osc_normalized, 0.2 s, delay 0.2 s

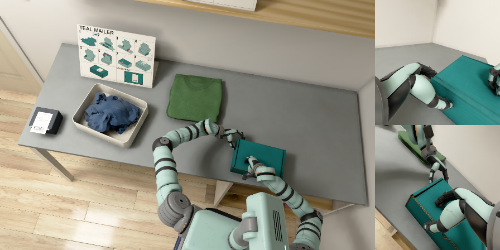R 427 -1 90, -10 12 -99, 95 31 -6, 49, tips 13 9 104, 18 69 105, 3 72 105. L 549 71 56, -37 -73 -58, -89 45 0, 60, tips 13 -3 105, 18 -75 106, 3 -76 105. Base. Camera -120 177 1496, 42 11 -90, 36 -93 5

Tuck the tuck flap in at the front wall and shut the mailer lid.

[0.007, -0.011, 0.155, 0.000, 0.000, 0.000, -0.19, 0.000, 0.000, 0.000, 0.000, 0.000, 0.000, 0.000, -0.006, 0.000, 0.013, 0.156, 0.063, -0.001, 0.002, -0.014, -0.46, -0.006, 0.003, -0.001, 0.000, 0.000, 0.000, 0.000, 0.000, 0.000, 0.000, 0.000, 0.000]
